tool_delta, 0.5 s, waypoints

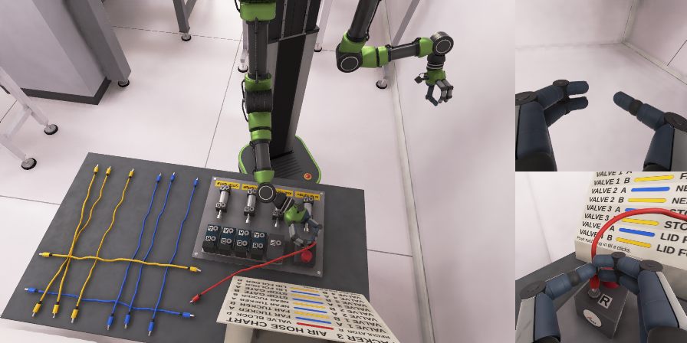R 201 961 285, 37 4 -93, -92 -14 -37, 0, tips 0 -15 128, 12 -1 129, -12 2 131. L 772 874 851, 18 47 -86, 3 88 48, 31, tips 0 24 129, 12 -24 130, -12 -24 130. Base. Camera 1073, 2 86 51, 100 -2 0

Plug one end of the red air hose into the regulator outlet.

R487498496500499500500t500513491i500490493m500487491 L500500500500500500501t500500500i500500500m500500500 B500500500
